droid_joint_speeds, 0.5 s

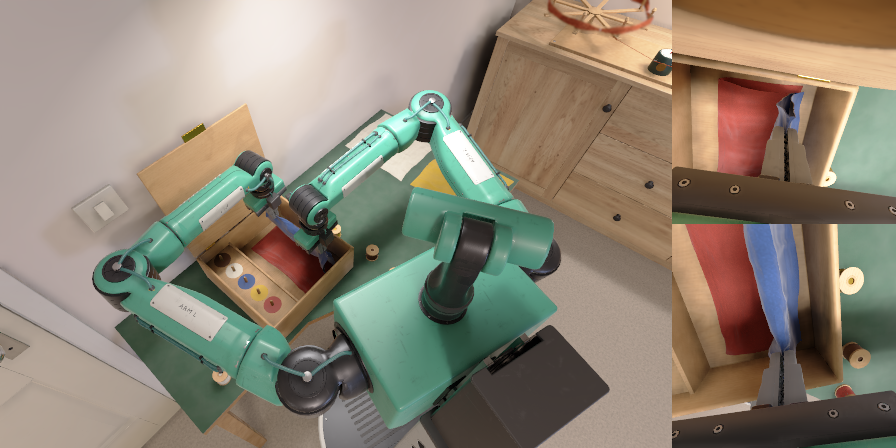R joints 101 8 -96 112 98 -87 83, 410 60 134, 3 -9 -100, 34 -93 10, 2. L joints 97 36 -96 102 -85 81 -95, 587 123 126, 4 -10 -99, 34 -93 11, 2. Torso joints 537. Base. Camera -95 275 1019, 51 -27 -82, -49 -87 -2

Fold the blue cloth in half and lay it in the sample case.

[0.02, 0.13, 0.02, 0.06, 0.01, -0.03, -0.07, 1.00, 0.02, -0.10, 0.03, -0.07, 0.03, 0.03, 0.02, 1.00, 0.000, 0.000, 0.000, 0.000]
